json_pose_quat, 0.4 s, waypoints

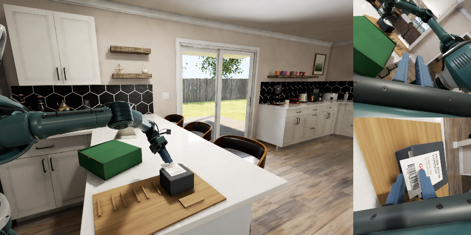R 570 -384 95, -4 -68 -73, -31 -69 65, 27. L 378 264 240, 0 -100 0, -86 0 52, 14. Base. Camera -3 -851 466, 79 58 -20, 59 -81 -1
{"right": {"position": [0.570, -0.384, 0.095], "rotation": [0.363, 0.918, -0.154, 0.041], "gripper": 0.027}, "left": {"position": [0.378, 0.264, 0.240], "rotation": [0.617, 0.615, -0.348, 0.346], "gripper": 0.014}, "base": [0.000, 0.000, 0.000]}

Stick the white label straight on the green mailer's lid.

{"right": {"position": [0.568, -0.389, 0.107], "rotation": [0.365, 0.917, -0.156, 0.039], "gripper": 0.010}, "left": {"position": [0.378, 0.263, 0.240]}}
